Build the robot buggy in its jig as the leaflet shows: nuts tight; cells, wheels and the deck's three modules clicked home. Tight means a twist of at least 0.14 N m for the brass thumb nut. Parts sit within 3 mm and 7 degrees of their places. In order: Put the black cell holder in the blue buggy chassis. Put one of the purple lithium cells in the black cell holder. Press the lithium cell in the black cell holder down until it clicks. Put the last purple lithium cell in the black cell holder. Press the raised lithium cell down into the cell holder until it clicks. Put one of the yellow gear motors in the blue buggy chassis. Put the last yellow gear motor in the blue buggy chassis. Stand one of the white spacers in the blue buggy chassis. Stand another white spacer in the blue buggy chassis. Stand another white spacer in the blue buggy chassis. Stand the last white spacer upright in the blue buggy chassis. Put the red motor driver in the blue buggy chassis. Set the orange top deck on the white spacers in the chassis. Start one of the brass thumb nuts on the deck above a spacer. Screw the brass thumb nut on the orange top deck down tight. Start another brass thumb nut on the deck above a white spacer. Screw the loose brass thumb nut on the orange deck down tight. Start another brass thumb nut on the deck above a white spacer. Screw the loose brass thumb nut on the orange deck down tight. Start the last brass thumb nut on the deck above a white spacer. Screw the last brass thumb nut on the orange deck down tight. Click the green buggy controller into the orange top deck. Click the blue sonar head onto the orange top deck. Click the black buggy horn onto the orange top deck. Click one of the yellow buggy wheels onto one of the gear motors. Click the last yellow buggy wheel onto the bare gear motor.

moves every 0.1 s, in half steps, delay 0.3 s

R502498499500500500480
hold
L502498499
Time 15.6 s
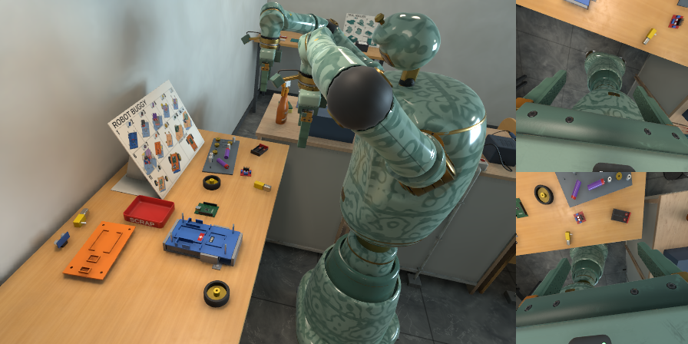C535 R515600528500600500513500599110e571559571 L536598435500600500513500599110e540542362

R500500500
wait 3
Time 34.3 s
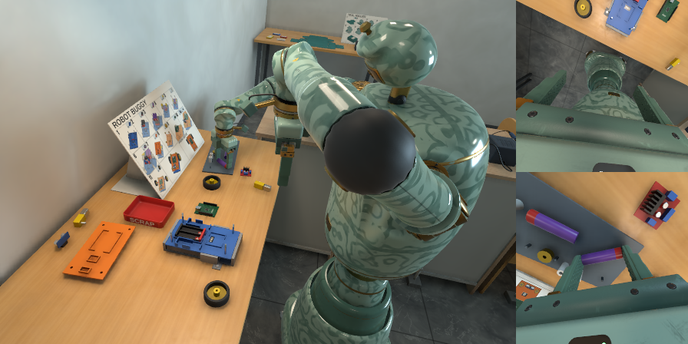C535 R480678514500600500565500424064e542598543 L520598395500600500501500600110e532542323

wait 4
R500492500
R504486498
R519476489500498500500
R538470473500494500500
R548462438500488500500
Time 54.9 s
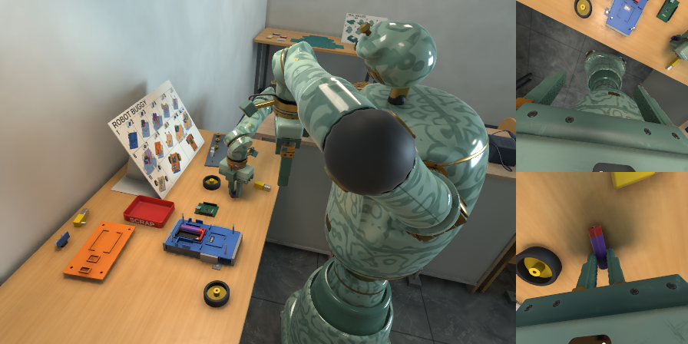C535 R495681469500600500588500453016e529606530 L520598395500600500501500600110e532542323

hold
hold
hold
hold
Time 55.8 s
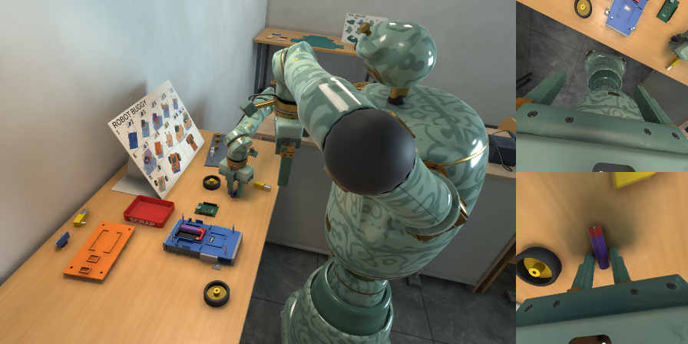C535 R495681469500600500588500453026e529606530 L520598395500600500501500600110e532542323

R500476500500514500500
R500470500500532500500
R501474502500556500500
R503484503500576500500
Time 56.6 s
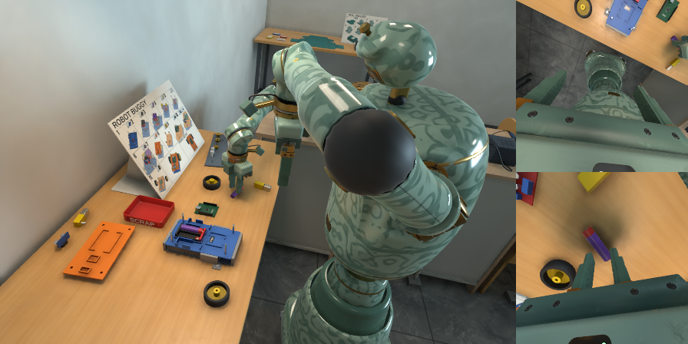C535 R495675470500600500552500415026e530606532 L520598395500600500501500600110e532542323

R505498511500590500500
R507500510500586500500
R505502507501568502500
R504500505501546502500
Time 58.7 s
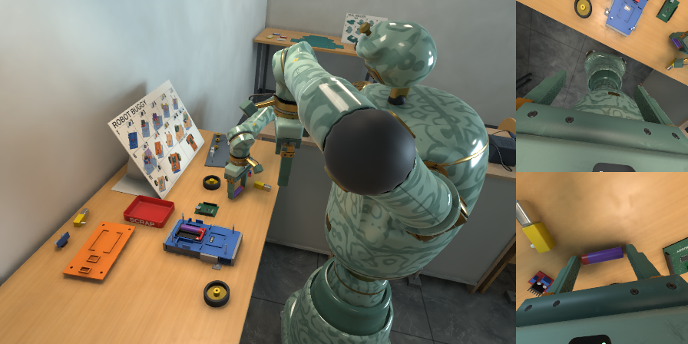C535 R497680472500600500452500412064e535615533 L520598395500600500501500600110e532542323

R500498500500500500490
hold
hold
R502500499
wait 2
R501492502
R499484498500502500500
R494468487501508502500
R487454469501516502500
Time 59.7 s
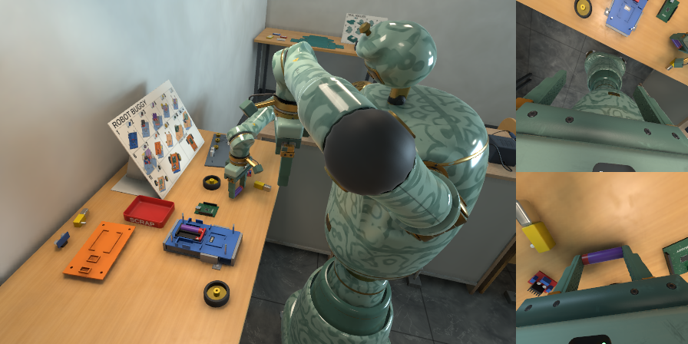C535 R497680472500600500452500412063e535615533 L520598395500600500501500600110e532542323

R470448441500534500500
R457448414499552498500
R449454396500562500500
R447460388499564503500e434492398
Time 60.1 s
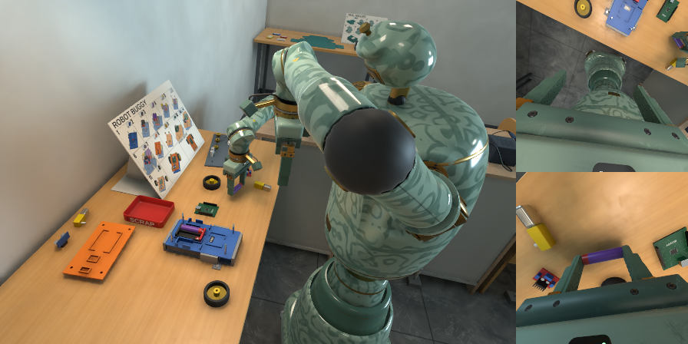C535 R495673468500600500445500417063e530613529 L520598395500600500501500600110e532542323

R446468388499564503500e441484393
R445474387498566501500e449474387
R443482383498566501500e459474378
R444488385499564503500e470476374
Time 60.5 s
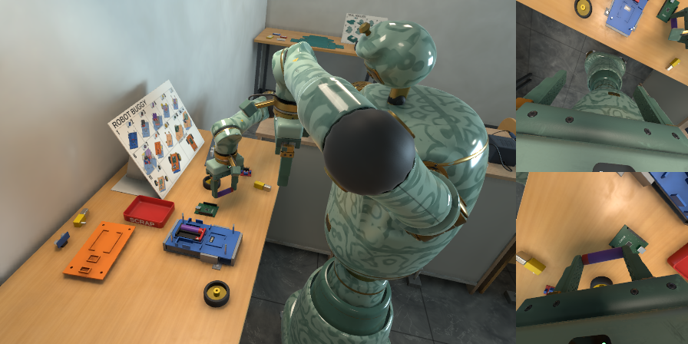C535 R484664446500600500415500448063e516611508 L520598395500600500501500600110e532542323

R445502391499560503500e483488370
R449514402499556503500e496490373
R465522428499544503500e504498403
R478522459500528504500
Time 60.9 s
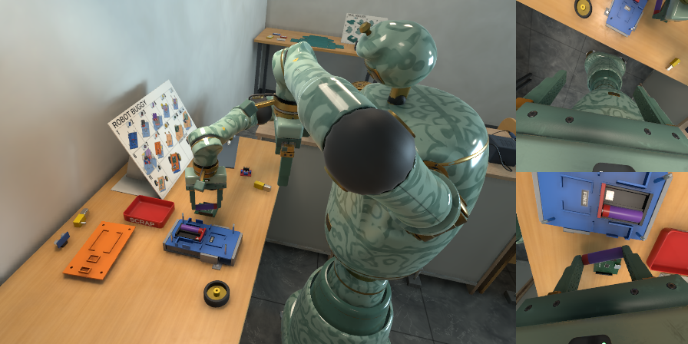C535 R472660422501600500400501493063e509606481 L520598395500600500501500600110e532542323

R490516482
hold
R499500503500500500500
R501500502
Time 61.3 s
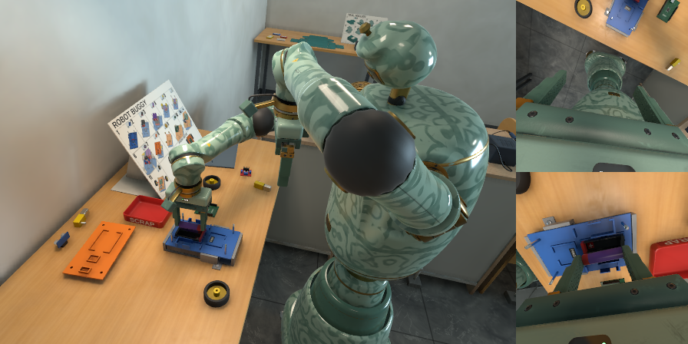C535 R466665409500600500402500521063e511606466 L520598395500600500501500600110e532542323

hold
hold
R500504500
R500508500500502500500
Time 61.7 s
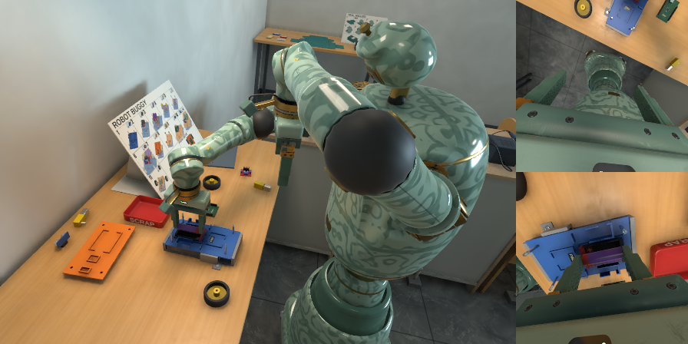C535 R465665409500600500402500521063e511606466 L520598395500600500501500600110e532542323

R500510500
R500510500
R500510500
R500510500
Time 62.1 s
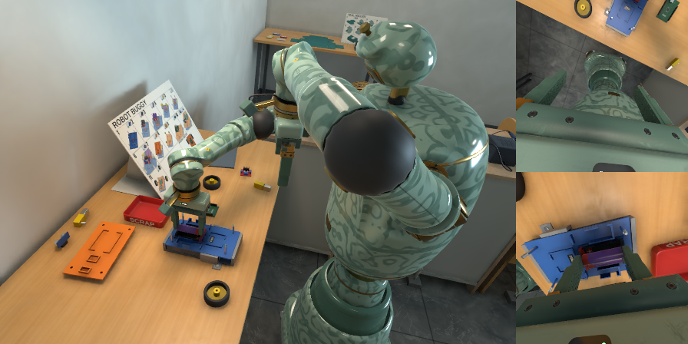C535 R465667409500600500402500522063e511607465 L520598395500600500501500600110e532542323

R500510500500502500500
R502510499
R503506501
hold
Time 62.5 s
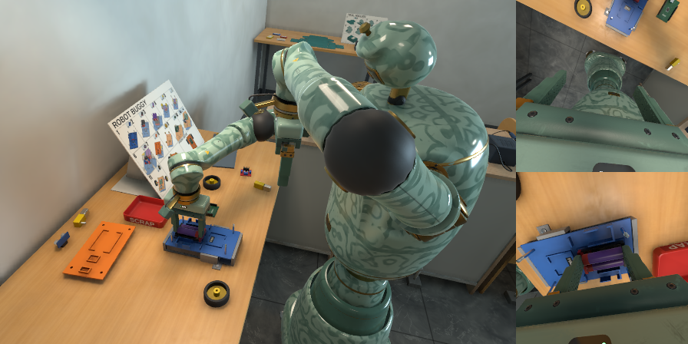C535 R465669409500600500403500522063e511608465 L520598395500600500501500600110e532542323

hold
R500500500500500500500
hold
hold
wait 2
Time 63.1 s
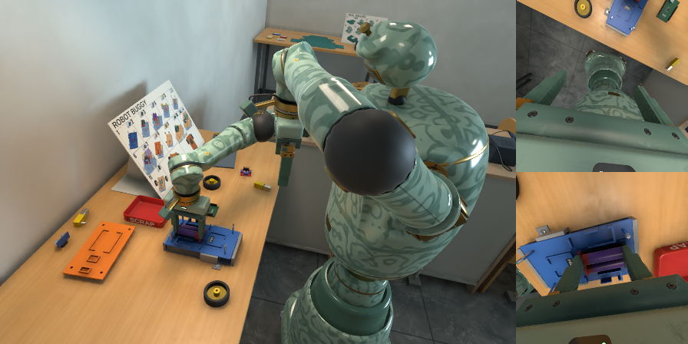C535 R465669409500600500403500523063e511609465 L520598395500600500501500600110e532542323

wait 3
R500500500500500500510
R500500500500500500508
hold
R502498499
hold
R503494501
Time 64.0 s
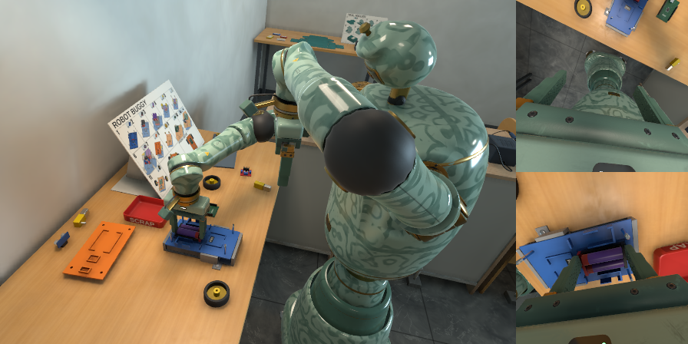C535 R465669409500600500403500523071e511609464 L520598395500600500501500600110e532542323

R501488502
R501482502
R500480500
R500484500
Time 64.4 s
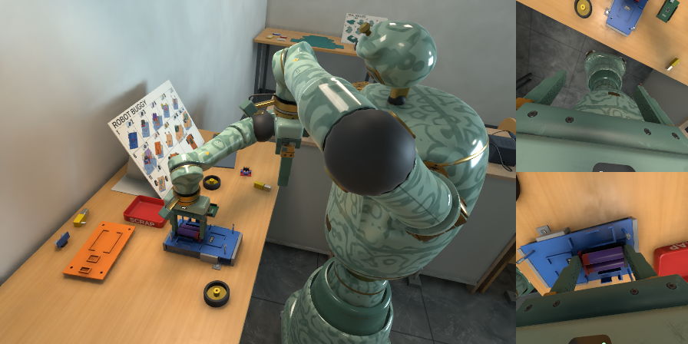C535 R465668409500600500403500523071e511608465 L520598395500600500501500600110e532542323

hold
R502498499
R502500499500500500470
hold
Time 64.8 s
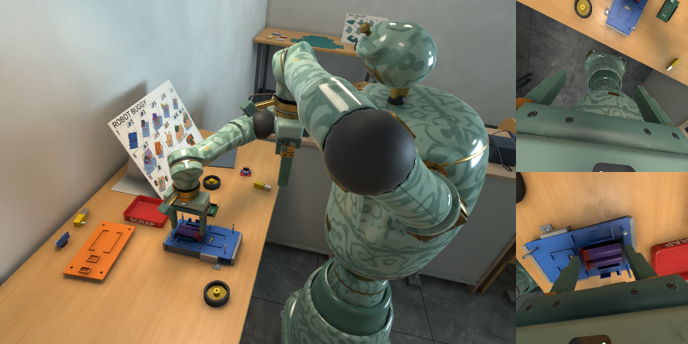C535 R465665409500600500403500523071e511607465 L520598395500600500501500600110e532542323

hold
hold
hold
hold
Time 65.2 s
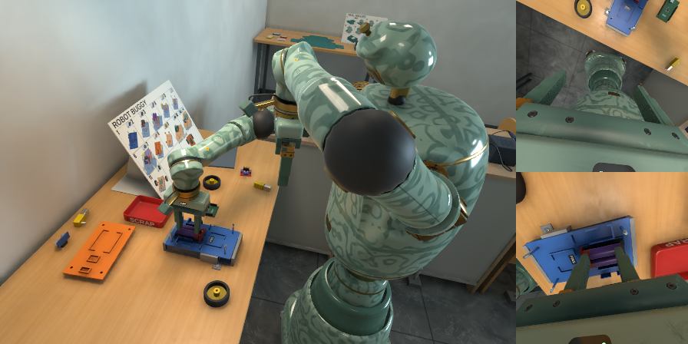C535 R465666409500600500403500523041e511607465 L520598395500600500501500600110e532542323

hold
R500504500
R500508500
R502510499
R501510502
R501510502
R501514502
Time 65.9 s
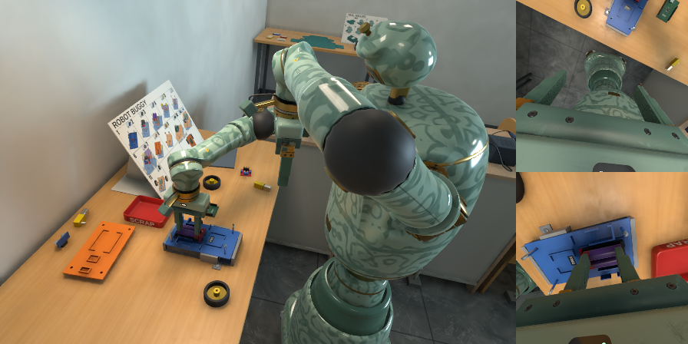C535 R465667409500600500403500523041e511607465 L520598395500600500501500600110e532542323

R501516502
R501518502
R501518502
R501516502
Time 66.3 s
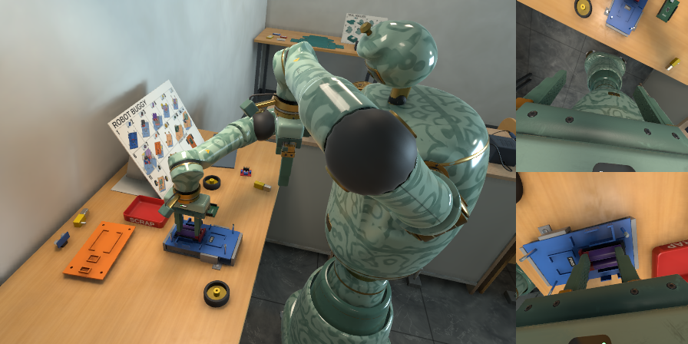C535 R465668409500600500403500522041e511608465 L520598395500600500501500600110e532542323

R501518502
hold
hold
R501508502
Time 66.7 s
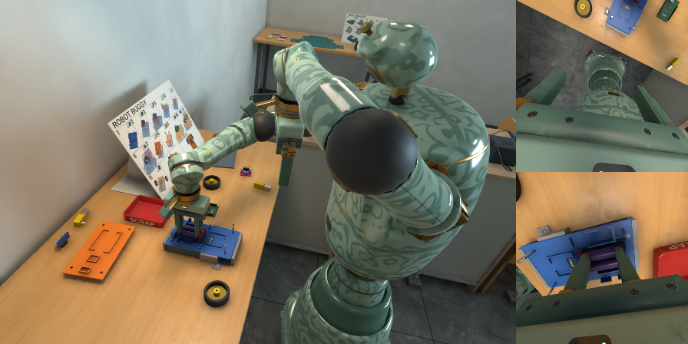C535 R465669409500600500403500523041e511608464 L520598395500600500501500600110e532542323

R500500500
R500492500
R503482503
R513458514
R525444533498502501535
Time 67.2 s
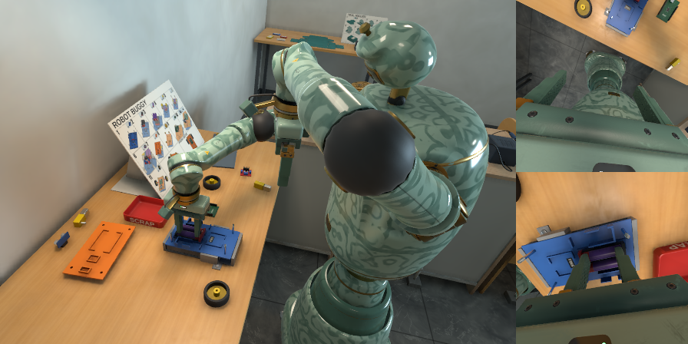C535 R465668409500600500403500523041e511608465 L520598395500600500501500600110e532542323

R547452565498504501500
R568474593500506500500
R581498609501506497500
R585514612501506497500
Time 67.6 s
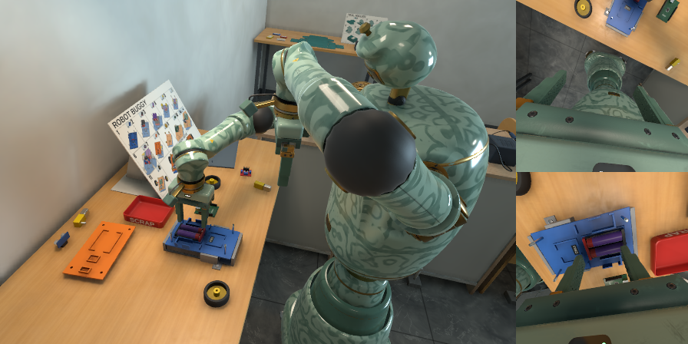C535 R472659418499600500403499524076e509605478 L520598395500600500501500600110e532542323

R584524610501506497500
R584530610501508497500
R582532611501508497500
R582534611501506497500
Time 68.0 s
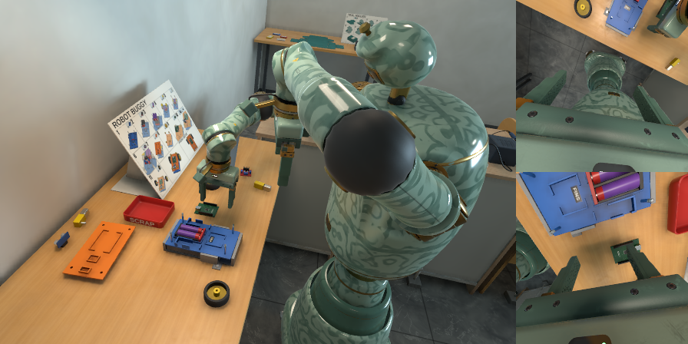C535 R487661438499600500404499528076e515609505 L520598395500600500501500600110e532542323

R581534609501506497500
R583534608501506497500
R580530605501506497500
R575524598
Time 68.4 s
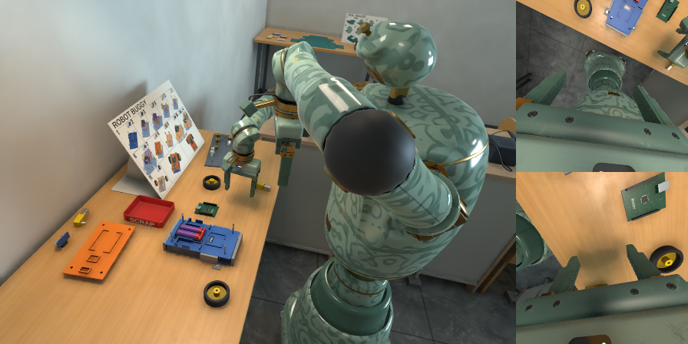C535 R505669463499600500406499533076e530613529 L520598395500600500501500600110e532542323

R556514576502504499500
R536506548
R518502523
R508500508
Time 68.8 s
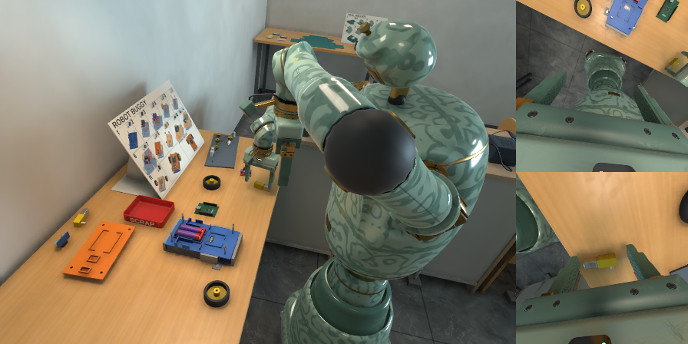C535 R518673480499600500407500536076e549611545 L520598395500600500501500600110e532542323

hold
hold
R500510496500506500500
R499522492500512500500
R499526494
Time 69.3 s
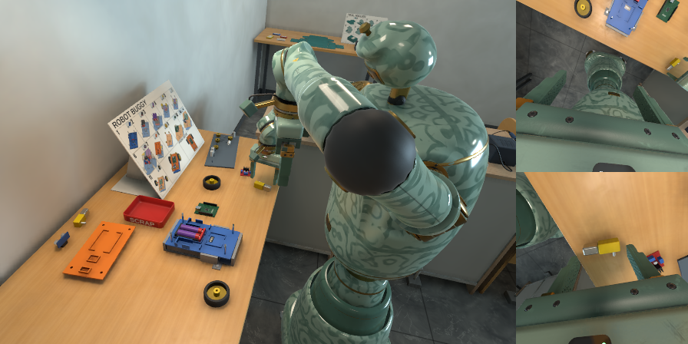C535 R520673483500600500407500537076e553609547 L520598395500600500501500600110e532542323

R501522497
R500512500
R500504500
hold
